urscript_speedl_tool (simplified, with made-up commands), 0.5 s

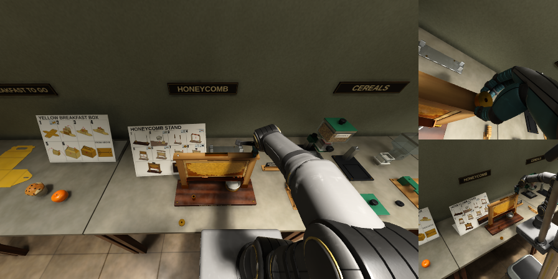R 194 485 406, -1 100 -1, 40 1 92, 22, tips 12 23 104, 20 57 105, 5 58 105. Base. Head 0 45. Camera 784, 0 71 71, 100 0 0

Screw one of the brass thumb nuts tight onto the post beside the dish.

speedl(in_tool([0.001, 0.001, -0.001, 0.00, 0.00, 1.97]), a=5)
rq_move(233)
set_thumb([0.000, 0.000, 0.000])
set_index([0.000, 0.000, 0.000])
set_middle([0.000, 0.000, 0.000])
set_base([0.000, 0.000, 0.000])
set_head([0.00, 0.00])
